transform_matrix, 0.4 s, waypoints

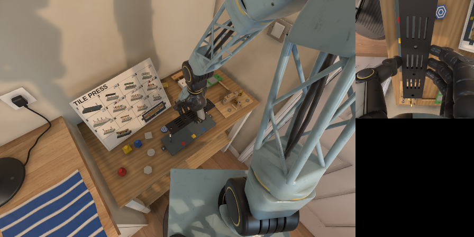R 451 151 958, 1 1 -100, 79 61 1, 53, tips 0 -39 175, 30 37 178, 0 37 178, -30 37 178. Base. Head 1 59. Camera 7 205 1646, 52 1 -85, 2 -100 0
matrix: -0.613 0.790 0.009 0.451 0.790 0.613 0.008 0.151 0.000 0.012 -1.000 0.958; gripper: 0.053; thumb: 0.000 -0.039 0.175; index: 0.030 0.037 0.178; middle: 0.000 0.037 0.178; ring: -0.030 0.037 0.178
base: 0.000 0.000 0.000
head: 0.022 1.024

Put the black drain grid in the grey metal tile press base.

matrix: -0.614 0.790 0.002 0.440 0.790 0.613 0.012 0.158 0.008 0.009 -1.000 0.948; gripper: 0.038; thumb: 0.000 -0.020 0.171; index: 0.030 0.028 0.176; middle: 0.000 0.028 0.176; ring: -0.030 0.028 0.176
